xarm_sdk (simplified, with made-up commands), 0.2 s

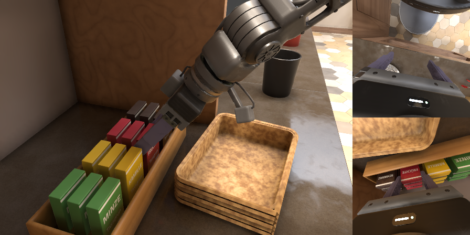R 153 -815 85, 0 -62 -79, 100 0 0, 61. L 390 -30 228, 0 0 -100, 0 100 0, 110. Camera 563 -631 398, -81 -27 -52, -31 95 0
right.set_servo_cartesian([153.0, -815.4, 85.4, 179.7, 38.1, 89.6])
right.set_gripper_position(470)
left.set_servo_cartesian([389.7, -29.8, 227.6, 179.9, -0.1, 180.0])
left.set_gripper_position(850)

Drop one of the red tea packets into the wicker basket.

right.set_servo_cartesian([152.9, -815.6, 86.2, 179.6, 38.1, 89.6])
right.set_gripper_position(450)
left.set_servo_cartesian([389.8, -29.8, 227.6, 179.9, 0.0, 180.0])
